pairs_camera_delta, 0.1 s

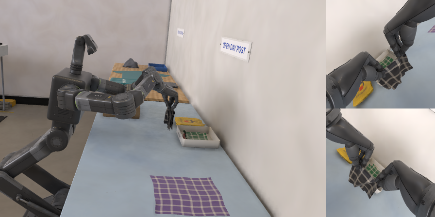R 42 -14 1700, 5 88 48, 91 -24 34, 0, tips 13 43 124, 23 48 125, 1 50 126, -13 47 122, -27 49 109. L 34 -27 1788, 10 99 10, -97 7 23, 0, tips 14 -38 126, 20 -53 126, 3 -51 127, -13 -47 122, -28 -49 110. Base. Camera 674, 10 -96 -28

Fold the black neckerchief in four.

R: position x=+0 y=+0 z=+0 grip=+1 thumb thumb_x=+5 thumb_y=+29 thumb_z=-15 index index_x=-4 index_y=-17 index_z=-9 middle middle_x=+3 middle_y=-10 middle_z=-5 ring ring_x=+0 ring_y=+1 ring_z=+0 little little_x=+0 little_y=+0 little_z=+0 | L: position x=+0 y=+0 z=+0 thumb thumb_x=+3 thumb_y=-24 thumb_z=-9 index index_x=-1 index_y=+15 index_z=-6 middle middle_x=+1 middle_y=+8 middle_z=-4 ring ring_x=+0 ring_y=+0 ring_z=+0 little little_x=+0 little_y=-1 little_z=+0 | base forward=+0 left=+0 turn_left=+0.0
